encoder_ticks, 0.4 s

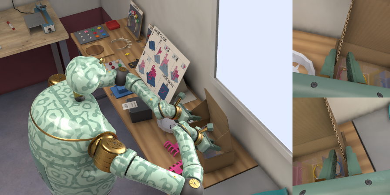R joints 70 54 -73 122 58 -102 114, 554 -261 145, 71 -17 -68, -25 -97 -2, 20. L joints 84 7 -94 92 45 -91 115, 601 -55 141, 83 -12 -55, -14 -99 0, 22. Torso joints 295. Base. Camera -261 -1221 1479, 35 68 -64, 85 -51 -8
2845,2657,1215,3439,2703,890,3341,20,3005,2130,973,3090,2558,1007,3358,22,295,0,0,2048

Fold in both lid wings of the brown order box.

2821,2661,1205,3455,2634,897,3360,12,2989,2135,960,3102,2501,1005,3388,14,295,0,0,2048
